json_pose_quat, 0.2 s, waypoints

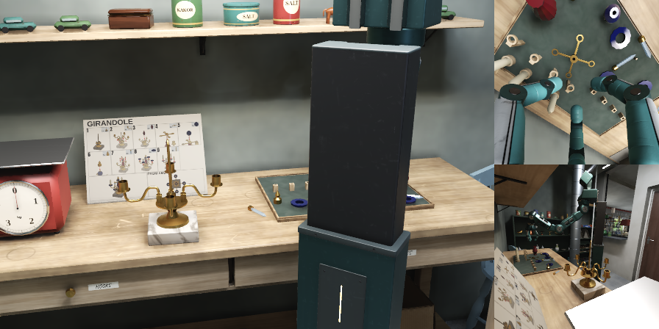R 546 242 216, -4 -5 -100, -84 54 0, 45, tips 0 -31 153, 26 15 152, -26 15 152. Base. Camera -1200 -399 761, 79 51 -34, 53 -85 -1
{"arm": {"position": [0.546, 0.242, 0.216], "rotation": [0.029, 0.478, -0.878, 0.015], "gripper": 0.045, "thumb": [0.000, -0.031, 0.153], "index": [0.026, 0.015, 0.152], "middle": [-0.026, 0.015, 0.152]}, "base": [0.000, 0.000, 0.000]}

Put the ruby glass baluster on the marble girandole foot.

{"arm": {"position": [0.575, 0.177, 0.206], "rotation": [0.016, 0.428, -0.904, 0.011], "gripper": 0.044}}
